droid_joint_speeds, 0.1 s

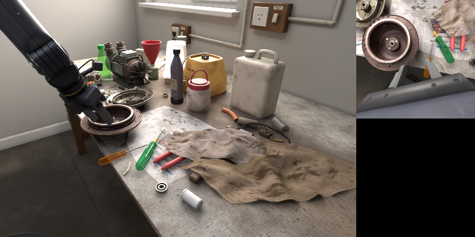R joints 17 46 107 72 14 66, 505 -84 122, 42 11 -90, 44 -89 10, 53. Torso joints 570. Base. Camera 348 -702 461, 50 71 -49, 82 -58 0

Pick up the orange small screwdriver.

[0.16, -0.02, 0.24, 2.04, 0.01, -1.62, 0.55, 0.000, 0.000, 0.000, 0.00]
